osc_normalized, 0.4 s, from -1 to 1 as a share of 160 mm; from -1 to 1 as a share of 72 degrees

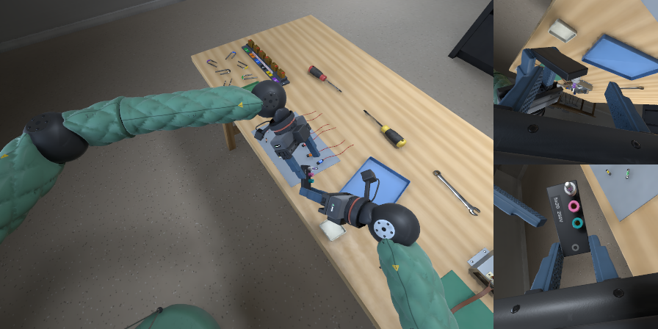R 622 -489 961, 50 69 -52, 37 -71 -59, 33. L 689 -480 1000, -38 -60 -71, 88 -46 -8, 78. Camera 354 -378 1526, 51 11 -85, 14 -99 -4

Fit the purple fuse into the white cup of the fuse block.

[0.003, 0.000, -0.002, 0.000, 0.000, 0.000, 1.00, 0.005, 0.004, -0.004, -0.211, -0.347, -0.430, -0.42]
